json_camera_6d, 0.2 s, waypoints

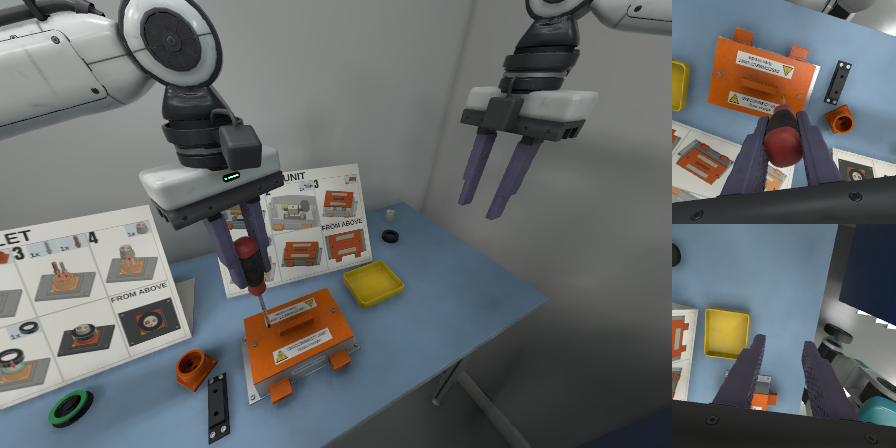R 243 -34 377, 1 83 56, 44 51 -74, 42. L -124 68 328, 1 82 57, -64 44 -63, 29. Base. Camera 1344, 0 -82 -57
{"right": {"position": [0.243, -0.034, 0.377], "rotation": [0.900, -0.251, 0.357, 0.436, 0.506, -0.745], "gripper": 0.042}, "left": {"position": [-0.124, 0.068, 0.328], "rotation": [0.769, 0.358, -0.530, -0.639, 0.442, -0.629], "gripper": 0.029}, "base": [0.000, 0.000, 0.000]}

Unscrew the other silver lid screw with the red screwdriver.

{"right": {"position": [0.243, -0.034, 0.377], "rotation": [0.900, -0.251, 0.356, 0.436, 0.506, -0.745], "gripper": 0.042}, "left": {"position": [-0.137, 0.071, 0.322], "rotation": [0.427, 0.511, -0.746, -0.904, 0.245, -0.350], "gripper": 0.000}, "base": [0.000, 0.000, 0.000]}
